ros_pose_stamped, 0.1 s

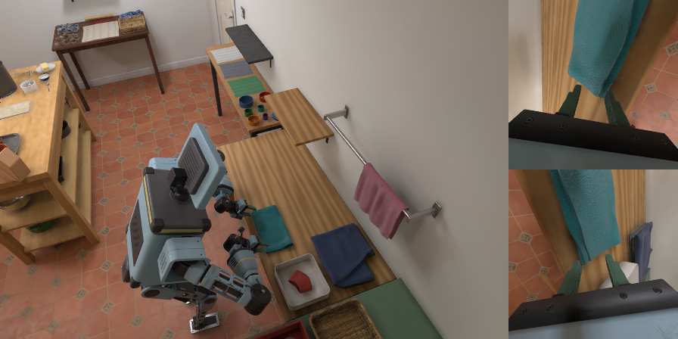R 440 -139 816, 75 1 -66, 66 0 75, 44. L 454 100 817, 74 1 -67, -67 0 -74, 44. Base. Camera 176 -964 2349, 19 65 -73, 94 -33 -4
right_pose: {position: {x: 0.4397, y: -0.1392, z: 0.8162}, orientation: {x: 0.643, y: 0.646, z: 0.292, w: 0.289}}
right_gripper: {position: 0.0441}
left_pose: {position: {x: 0.4544, y: 0.1000, z: 0.8173}, orientation: {x: -0.649, y: 0.643, z: -0.284, w: 0.292}}
left_gripper: {position: 0.0438}
base: {forward: 0.0000, left: 0.0000, turn_left: 0.000}

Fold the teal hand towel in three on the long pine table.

right_pose: {position: {x: 0.4315, y: -0.1385, z: 0.8292}, orientation: {x: 0.644, y: 0.646, z: 0.292, w: 0.289}}
right_gripper: {position: 0.0601}
left_pose: {position: {x: 0.4464, y: 0.0997, z: 0.8293}, orientation: {x: -0.652, y: 0.640, z: -0.283, w: 0.293}}
left_gripper: {position: 0.0598}
